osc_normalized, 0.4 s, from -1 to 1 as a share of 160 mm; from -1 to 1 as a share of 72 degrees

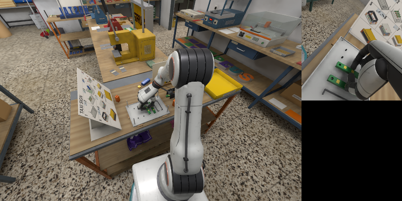R 528 10 27, 0 2 -100, -11 99 2, 2, tips 24 50 154, 26 83 156, 10 64 89, -15 60 80, -31 59 73. Base. Head -17 48. Camera 17 133 712, 63 -19 -75, -29 -96 0

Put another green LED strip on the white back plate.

[-0.001, 0.005, -0.011, 0.009, 0.004, -0.014, 1.00, -0.001, 0.006, 0.005, -0.004, -0.007, -0.003, 0.000, 0.000, 0.000, 0.000, 0.000, 0.000, 0.000, 0.000, 0.000, 0.000, 0.000, 0.000, 0.000, 0.000]
